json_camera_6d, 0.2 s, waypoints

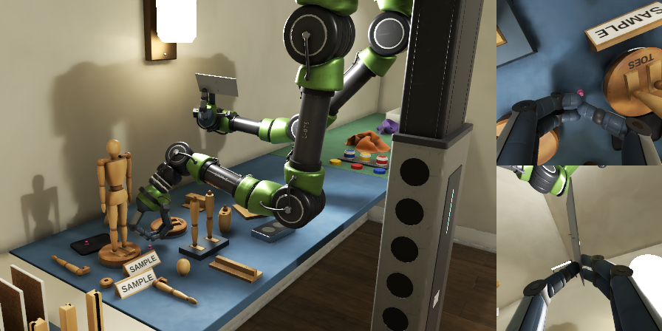R -130 -225 1440, 1 -53 -85, 16 -83 53, 0, tips 0 -7 145, 12 8 147, -12 8 146. L -263 199 1281, -13 96 24, -87 0 -49, 0, tips 0 6 129, 12 -5 130, -12 -5 130. Base. Camera 594, 3 -96 -29
{"right": {"position": [-0.130, -0.225, 1.440], "rotation": [0.987, 0.142, -0.078, 0.162, -0.834, 0.528], "gripper": 0.000, "thumb": [0.000, -0.007, 0.145], "index": [0.012, 0.008, 0.147], "middle": [-0.012, 0.008, 0.146]}, "left": {"position": [-0.263, 0.199, 1.281], "rotation": [0.473, 0.268, -0.839, -0.872, 0.004, -0.490], "gripper": 0.000, "thumb": [0.000, 0.006, 0.129], "index": [0.012, -0.005, 0.130], "middle": [-0.012, -0.005, 0.130]}, "base": [0.000, 0.000, 0.000]}

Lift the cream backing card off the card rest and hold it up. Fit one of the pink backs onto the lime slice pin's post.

{"right": {"position": [-0.131, -0.226, 1.440], "rotation": [0.987, 0.142, -0.078, 0.161, -0.833, 0.529], "gripper": 0.000, "thumb": [0.000, -0.003, 0.144], "index": [0.012, 0.003, 0.145], "middle": [-0.012, 0.002, 0.144]}, "left": {"position": [-0.264, 0.199, 1.280], "rotation": [0.473, 0.267, -0.840, -0.872, 0.005, -0.489], "gripper": 0.000, "thumb": [0.000, 0.007, 0.129], "index": [0.012, -0.004, 0.130], "middle": [-0.012, -0.004, 0.130]}, "base": [0.000, 0.000, 0.000]}
